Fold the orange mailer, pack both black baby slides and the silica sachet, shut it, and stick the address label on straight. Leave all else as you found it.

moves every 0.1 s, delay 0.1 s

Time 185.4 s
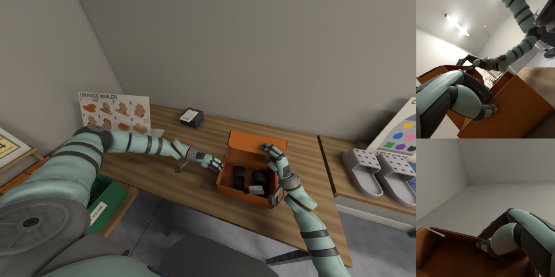C545 R546596330446506584503400509002t512534604i515546606m506551607e578624223 L507630332566573480431569523011t513472604i518449605m503449605e414570321

R499495497494501502500t501498500i499502500m501502500
R499494497494500502500t501498500i499502500m501502500
R499493496493500502500t500494500i499506499m501504499 Lm501520490
R498487493489500503500t500488500i500511499m500508498
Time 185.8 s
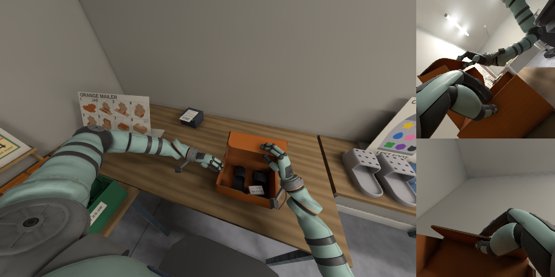C545 R545593328446512583506402518007t513532604i515549606m507554608e580623219 L507630331566573480431569523011t513472604i518449605m503449605e414570321

R497481490485500504500t500483500i501515499m498512498
R496479489483499505500t500481501i501518500m498512499 Li500501500
R496479490483499506500t500483501i501516500m499512499
R497480495483500506500i501510500m499508499
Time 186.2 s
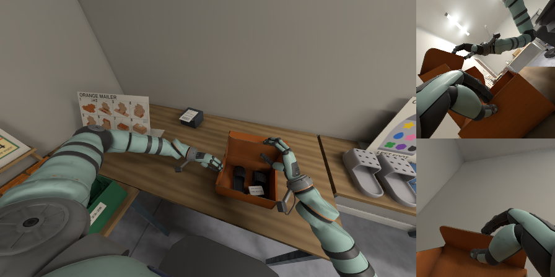C545 R544586323444527578513409540041t513514604i516566605m506568606e592618216 L507630332566573479431569522011t513472604i518449605m506449605e414570321

R498482501482500505500i501505500m499504499e534473520
R499484505483500504500m498501500e531470524 Lm498521490
R499484506483500505500e525471525
R500484506482500505500e521472526
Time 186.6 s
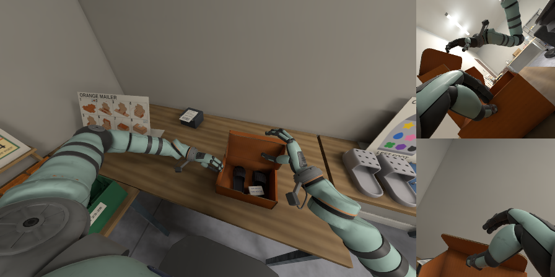C545 R543579323441542569520424562055t513506605i517573605m504573605e607607224 L507630332566573479431569522010t513472604i518449605m505449605e414570321

R500485507482500504500e518471527
R500487509483500505500e515471526
R501489511483500505500
R501492512483500505500
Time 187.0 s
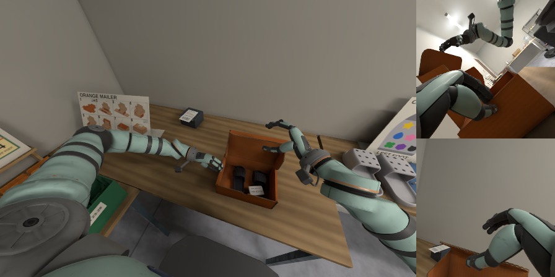C545 R543573325437554556525446580055t513505605i517573605m503573605e615594236 L507630332566573479431569523010t513472604i518449605m505449605e414570321

R501494514482500505500
R502496515482500505500
R501497516483500505500
R501499516483500504500
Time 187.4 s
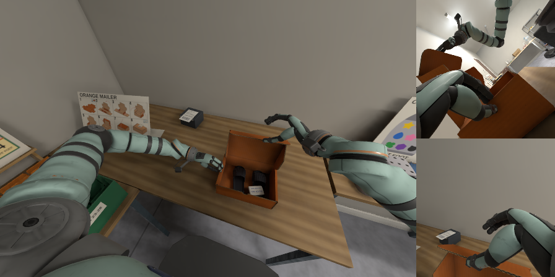C545 R544572331432561541529471591055t513505605i517573605m503573605e618582245 L507630332566573479431569523010t513472604i518449605m505449605e414570321

R501500516482500504500 Lm500521490
R500500516482500502500
R499501515482499500500
R496502513483498497500 Lm502521491
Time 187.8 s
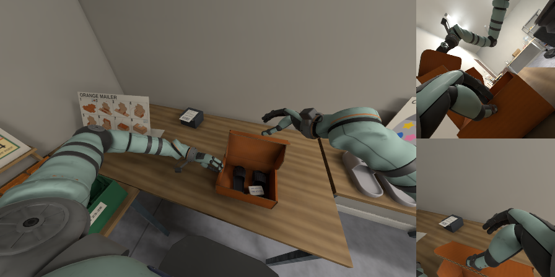C545 R544572337429567523529498596055t513505605i517573605m503573605e618571254 L507630331566573479431569523010t513472604i518449605m503449605e414570321

R494503512483498494500
R492503510484498492500 Lm503521491
R491504508486497490500
R490505507487496488500
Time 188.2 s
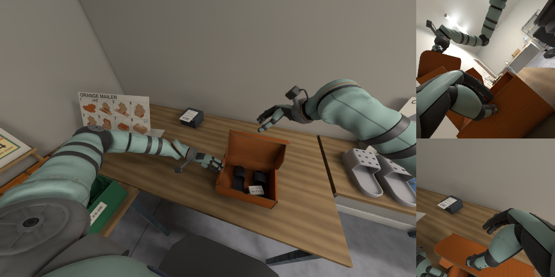C545 R542574340435576502527520594055t513505605i517573605m503573605e613560265 L507630331566573479431569523010t513472604i518449605m501449605e414570321

R490505507487496488500
R490505507486496488500
R489506507486496488500
R489506507487496488500 Lm504521490
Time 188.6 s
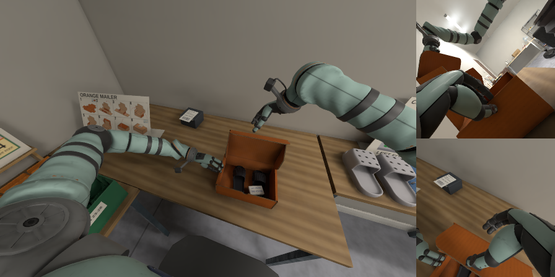C545 R538577342450585481526535590055t513505605i517573605m503573605e604551275 L507630331566573479431569524010t513472604i518449605m501449605e414570321

R490505506489496488500
R494503504493497493500
hold
R501499502500500499500 Li499501500m502522490
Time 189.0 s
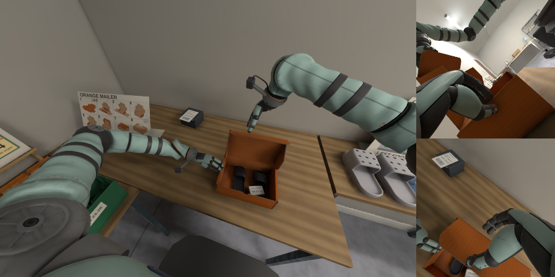C545 R535579342463587467526544586055t513505605i517573605m503573605e594544282 L507630331566572479431569523010t513472604i518449605m502449605e414570321

hold
hold
Li500501500
hold
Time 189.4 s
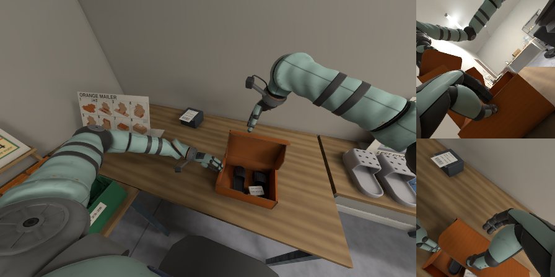C545 R535579343463587467527544586055t513505605i517573605m503573605e593544282 L507630331566572479431569523011t513472604i517449606m505448606e414570320

R499500500
hold
Lm500523489
Li501501500m500523488
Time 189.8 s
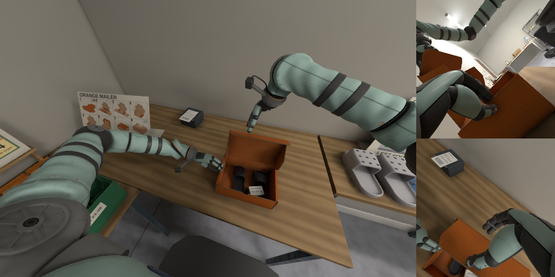C545 R534579343463587467527544586055t513505605i517573605m503573605e593544282 L507630331566572479431569522011t513472604i517449606m505448606e414570320

Lm500523488
hold
R500506501 Li500501499m501523488
R499516501
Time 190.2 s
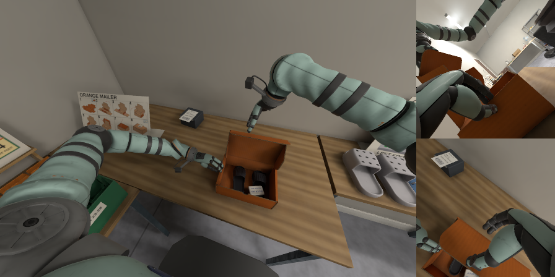C545 R534579343463587467527543586055t513505605i517573605m503573605e593544282 L507630331566572479431569523011t513472604i518449606m504448606e414570321

R498521500 Li500501499
R498522498 Lm501523488
R497520495
R497516492
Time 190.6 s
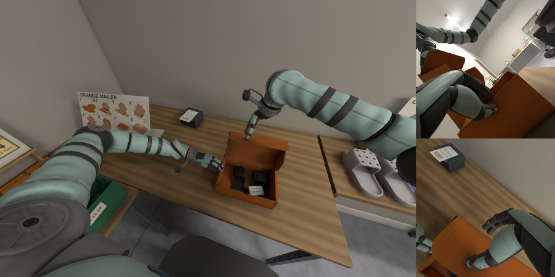C545 R534588342463587467527544586056t513504605i517573605m503573605e594549282 L507630331566573479431569523010t513472604i518449605m503449605e414570321

R497515491
R497515491
R497515493t500502500 Li499501500
R498516496t500504500i500497500m500498500
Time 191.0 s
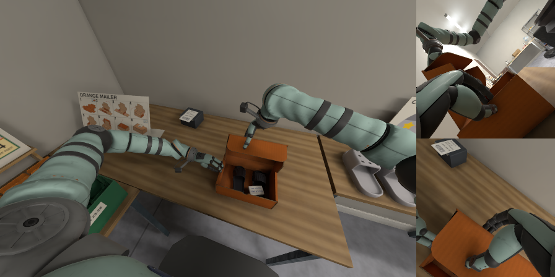C545 R532595338463587468527543586058t513503605i517573605m503574605e596553280 L507630331566573479431569523010t513472604i518450605m503449605e414570321

R499516499t500508500i500495500m500497500
R500516501 Lm502523487
R499514498503501499500i500498500e503513496
R497511491510501497500
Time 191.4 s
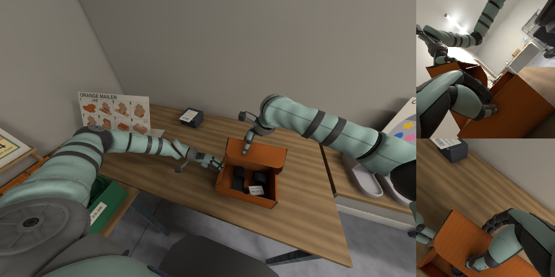C545 R532601337463587468527543586056t513503604i517569605m504573605e596557280 L507630331566573479431569523010t513472604i517450605m503449605e414570321

R496511486515500495500m500499500
R495512485516500495500 Li501500500
R495512486516500495500t499508501i500501500
R495513487517500495500t499507501i500502500 Li501500501m501523488
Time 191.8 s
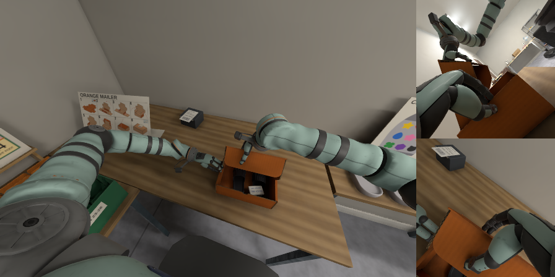C545 R530605331470595489529520593058t513501604i517569605m504572605e600561276 L507630332566573480431569523010t513472604i518450605m503449605e414570321

R495515488517500495500t499506500
R496515488516500494500t499508500i500499500 Lm501523488
R496515489516501494500t500513500i500498500
R496516490517501495500
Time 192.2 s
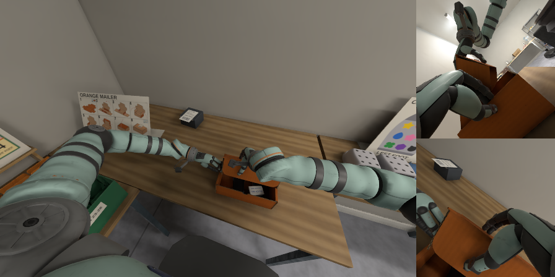C545 R528611325478597513530494595059t513500604i518570605m504572605e602568273 L507630332566573479431569523010t513472604i518449606m504449605e414570321

R497517491517500495500t499510501 Li499500499
R498518493517500495500
R498519494517500495500t499508501i500499500m500499500
R498520495517500494500i501500500e492523492
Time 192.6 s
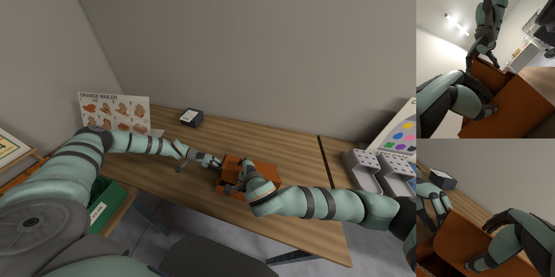C545 R527618321484591537528468590058t513501604i518570605m504573605e601579270 L507630332566573480431569523010t513472604i518449605m504449606e414570321

R499516497513501495500t499510500i500499500m500498500e493516495
R500508500507501498500t499511500e497508498 Lm501523487
Rt499510500i500498500e499503499
Rt499509500i500497500
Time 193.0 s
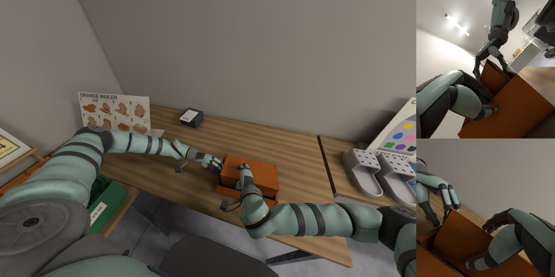C545 R527622319489585551527453584058t513503604i518571605m504574606e598586267 L507630332566572480431569523011t513472604i517449605m503449606e414570321

R501501504 Lm501524486
R500501502496500501500t500504500i500498500m500498500
R499500498489500503500t501500500i500501500m500501500
R499499495484500504500t500499500 Lm501524486
